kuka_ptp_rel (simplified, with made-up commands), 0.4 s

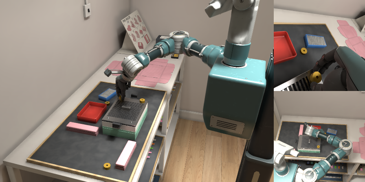R joints 89 40 -96 113 54 -101 117, 535 -136 113, 1 1 -100, 70 -72 0, 23, tips 15 26 125, 24 63 126, 7 66 126, -10 40 66, -22 39 60. Torso joints 649. Base. Camera 21 855 743, 35 -81 -48, -91 -41 2

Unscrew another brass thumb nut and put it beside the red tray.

PTP_REL {A1 -0.15, A2 -0.79, A3 0.07, A4 -0.63, A5 0.53, A6 -1.63, A7 2.56}
GRIP(4.1)
SET_thumb({thumb_x 1.5, thumb_y 9.0, thumb_z -2.6})
SET_index({index_x -1.2, index_y -5.7, index_z -1.8})
SET_middle({middle_x -0.9, middle_y -3.5, middle_z -1.4})
SET_ring({ring_x 0.0, ring_y 0.9, ring_z -2.1})
SET_little({little_x 0.8, little_y 1.0, little_z -2.0})
